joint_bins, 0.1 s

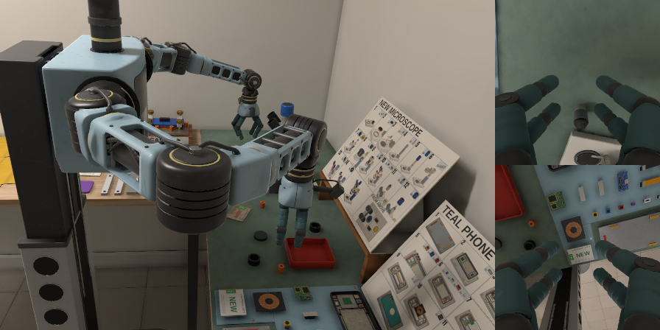R joints 94 61 -97 114 -90 86 -22, 433 -237 1023, -1 0 -100, -25 -97 0, 38, tips 19 -27 131, 19 27 131, -19 27 131, -19 -27 131. L joints 60 70 -76 58 -91 73 2, 455 580 895, 0 0 -100, 96 26 0, 40, tips 19 28 131, 19 -28 131, -19 -28 131, -19 28 131. Torso joints 770. Base. Camera 222 -912 1530, 14 88 -46, 99 -13 7

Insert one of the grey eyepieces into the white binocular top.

128 127 128 126 128 128 127 86 128 128 128 128 128 128 128 128 128 128 128 128 128 126 128 125 128 128 127 91 128 128 128 128 128 128 128 128 128 128 128 128 128 131 130 126
